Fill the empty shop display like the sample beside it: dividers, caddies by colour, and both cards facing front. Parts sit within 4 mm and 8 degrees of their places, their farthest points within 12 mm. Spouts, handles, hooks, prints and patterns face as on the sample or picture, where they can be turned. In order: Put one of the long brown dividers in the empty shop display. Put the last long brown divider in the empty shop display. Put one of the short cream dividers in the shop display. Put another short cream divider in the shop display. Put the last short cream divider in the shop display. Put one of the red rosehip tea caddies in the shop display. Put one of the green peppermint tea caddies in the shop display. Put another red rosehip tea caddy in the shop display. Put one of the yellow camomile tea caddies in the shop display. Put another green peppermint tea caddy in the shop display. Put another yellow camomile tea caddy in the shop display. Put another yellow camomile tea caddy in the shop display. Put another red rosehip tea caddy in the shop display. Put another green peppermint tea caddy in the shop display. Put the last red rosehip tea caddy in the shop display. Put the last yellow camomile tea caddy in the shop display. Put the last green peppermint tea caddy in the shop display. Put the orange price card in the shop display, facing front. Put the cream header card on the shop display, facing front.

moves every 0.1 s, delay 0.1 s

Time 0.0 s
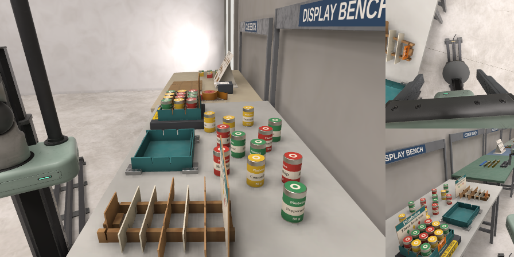C521 R387537357500600500408500460110e344472436

hold
B500500502
B501500507
B502500515
B503500523
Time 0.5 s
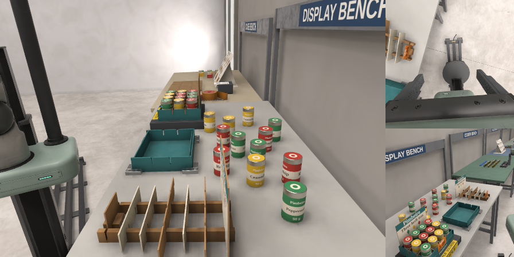C521 R389537357500600500409500459110e344472436

B504500530
B505500537
B506499544
B507499550
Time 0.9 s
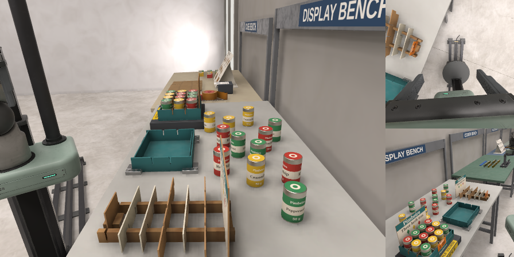C521 R399537362500600500413500450110e347472436

B508499555
B509498560
B510498566
B511497570
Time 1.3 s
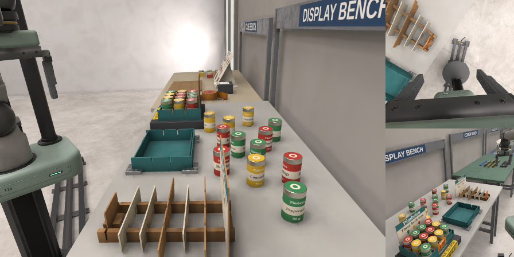C521 R416537372500600500423500436110e351472436

B511496573
B511496577
B512495579
B512493580
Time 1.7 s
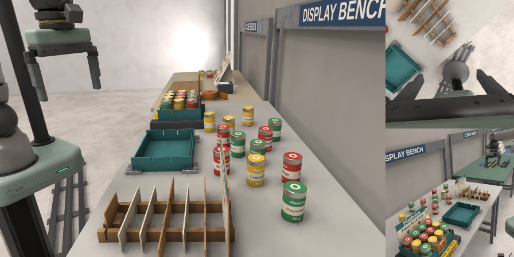C521 R434537389500600500440500420110e356472436

B511492582
B511492582
B511492581
B510491580
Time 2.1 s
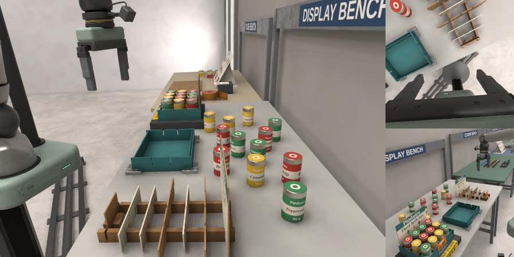C521 R448537411500600500462500407110e361472436

B509491579
B508491577
B506490573
B506491569
